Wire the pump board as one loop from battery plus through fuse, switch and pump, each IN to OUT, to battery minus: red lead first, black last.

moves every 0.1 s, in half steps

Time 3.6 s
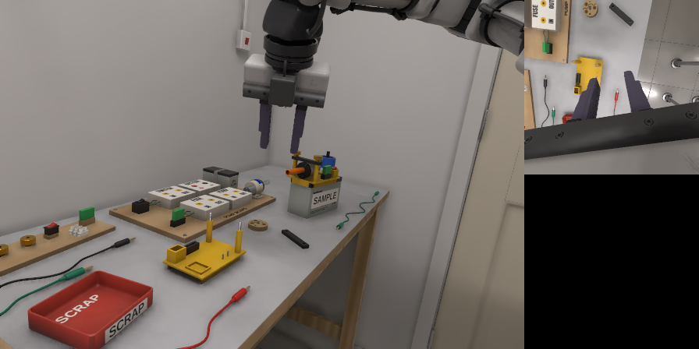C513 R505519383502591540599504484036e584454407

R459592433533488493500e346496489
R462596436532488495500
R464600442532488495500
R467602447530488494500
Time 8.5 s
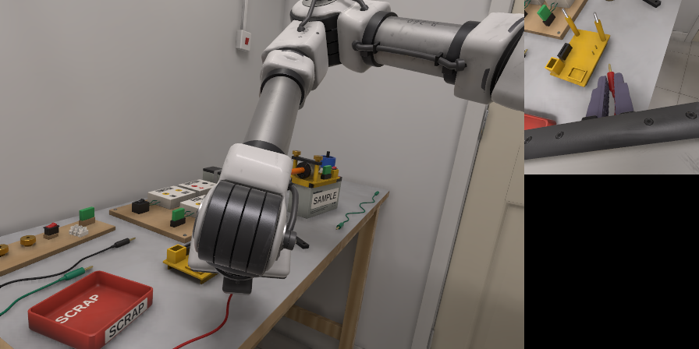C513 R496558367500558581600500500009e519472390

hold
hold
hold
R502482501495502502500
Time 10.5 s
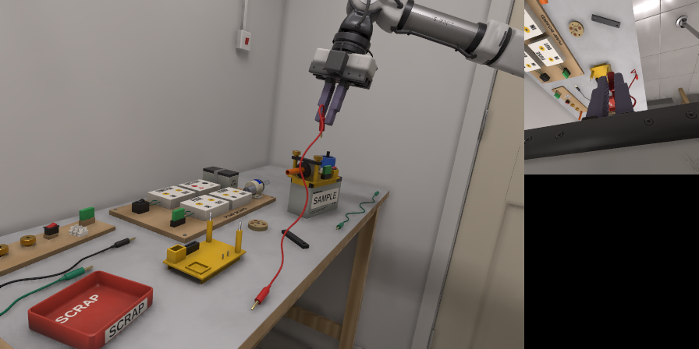C513 R529506421475595482580510441009e625475401

R454496553457520518500
R419528540460518515500
R397548529465516512500
R388560526477510510500
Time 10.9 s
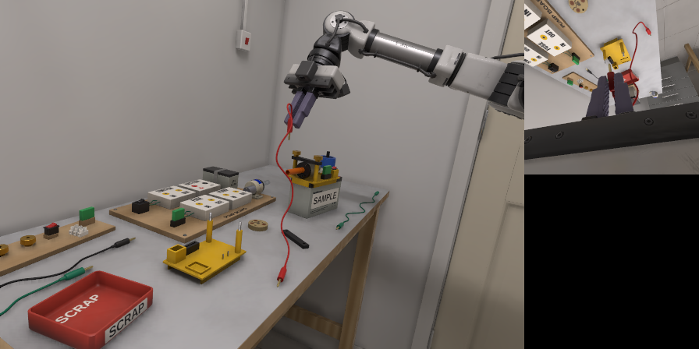C513 R511512429462584461572500431010e613484408

R387564528489506507500
R389566528497504503500
R391568529e398530521
R392570530
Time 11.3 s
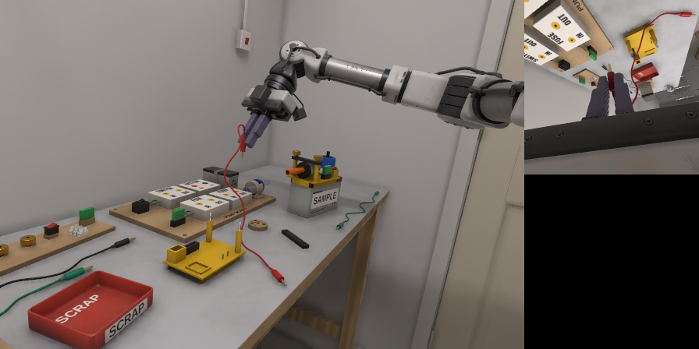C513 R489526435460581458571499429010e593491414

R394572532
R406568528
R423570522
R448566514
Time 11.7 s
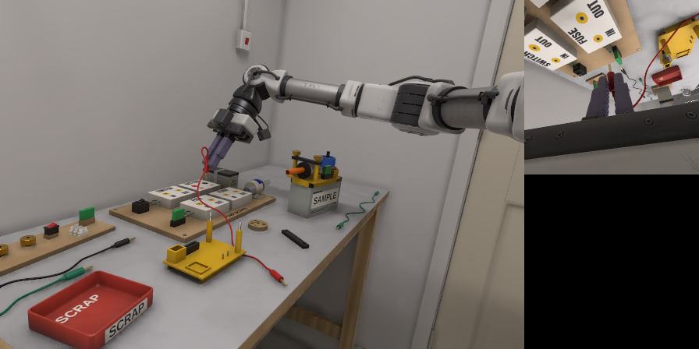C513 R472539440460581458571499429009e572497414

R471560508
R490546503
R497532501
R500516500
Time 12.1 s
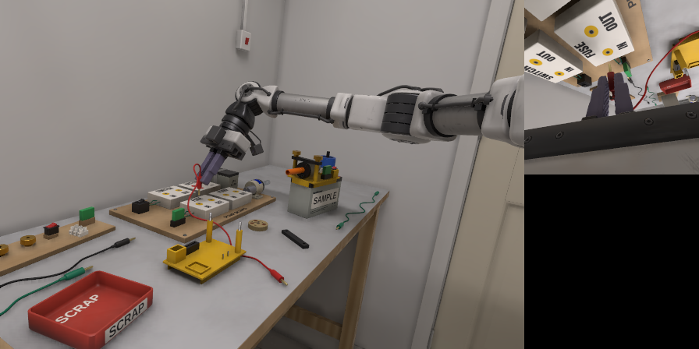C513 R469549441459582459570499429009e567501414

hold
hold
R500500500
hold
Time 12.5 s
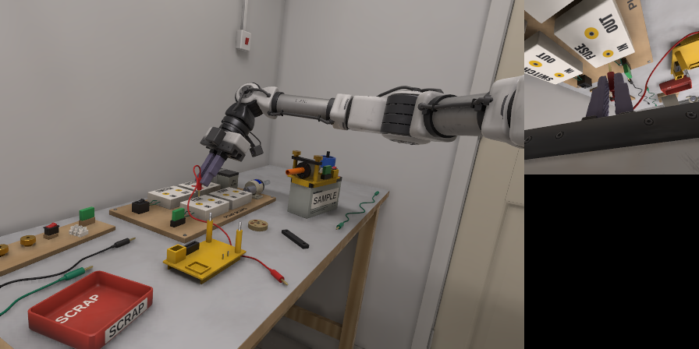C513 R469549441459582459570500429009e567501414

hold
R500504500
R500508500
R502512501
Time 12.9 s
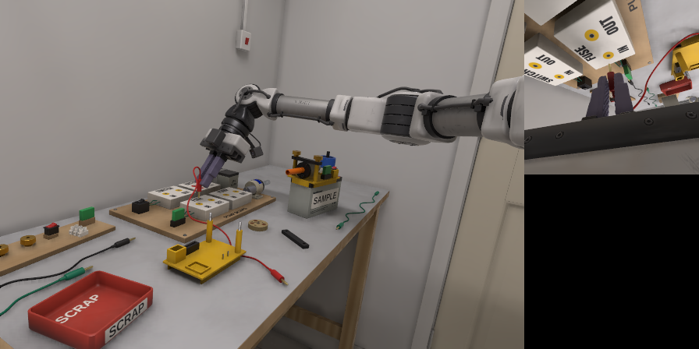C513 R469551441459582459570499429009e567502413

R502512501
R502510501
R502510501
R500512500
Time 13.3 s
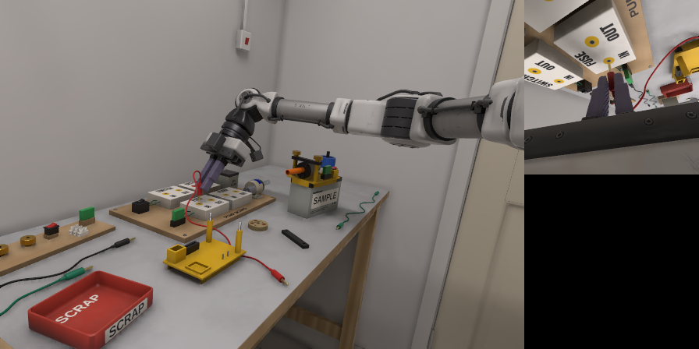C513 R469553441459582459570500429009e567503413

R500514500
R500514500
R500514500
hold
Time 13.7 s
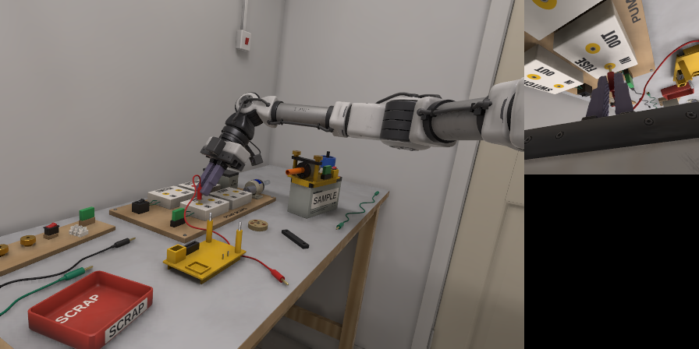C513 R469555441459582459570500429009e567504413

hold
R500506500
hold
hold
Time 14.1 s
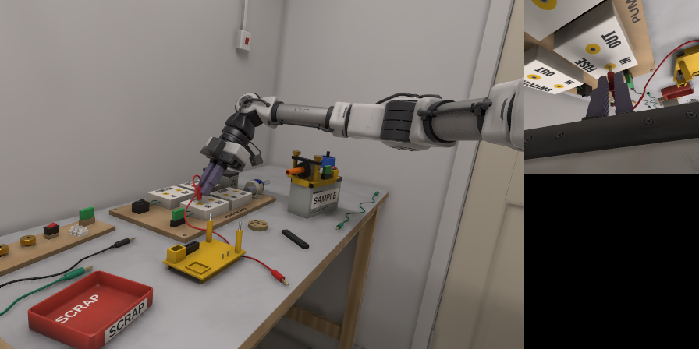C513 R469555441459582459571500429009e567504413

R501516498
R501526498
R500534500
R500534500
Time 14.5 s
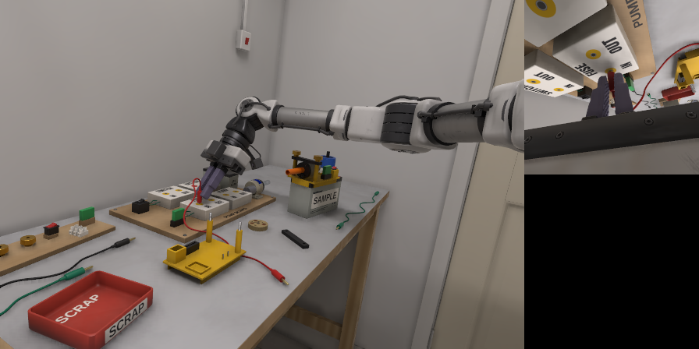C513 R469557441458581459570500429009e567505413

R498534499
hold
hold
R500510500
R500498500
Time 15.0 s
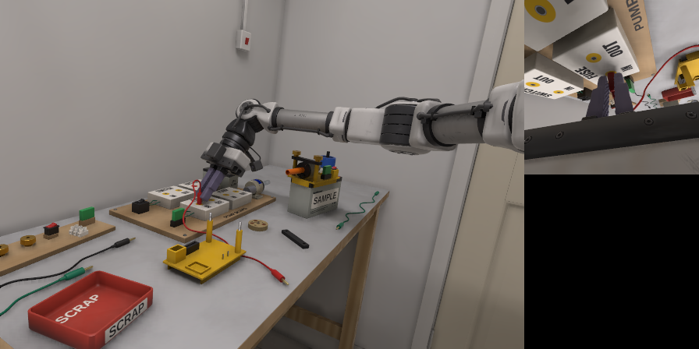C513 R469558441458581458571500429009e567506413

R500496500
hold
hold
R500498500500500500514
hold
